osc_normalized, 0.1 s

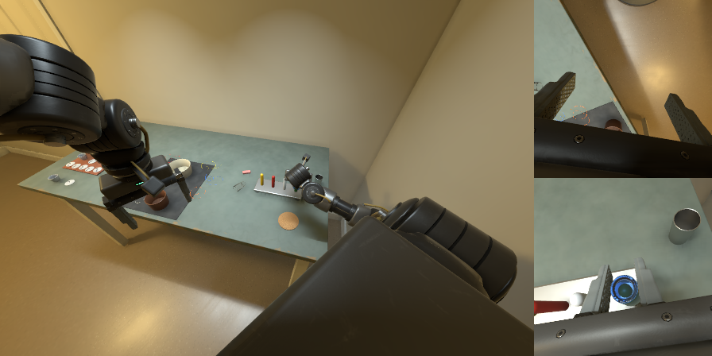R 505 -538 90, 43 -55 -71, -79 -62 0, 28. L 457 -6 344, 0 0 -100, 0 100 0, 110. Camera 115 -50 684, 57 -44 -70, -61 -79 0

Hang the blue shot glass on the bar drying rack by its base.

[0.000, -0.001, 0.063, 0.000, 0.000, 0.000, 0.63, 0.000, 0.000, 0.000, 0.000, 0.000, 0.000, -1.00]
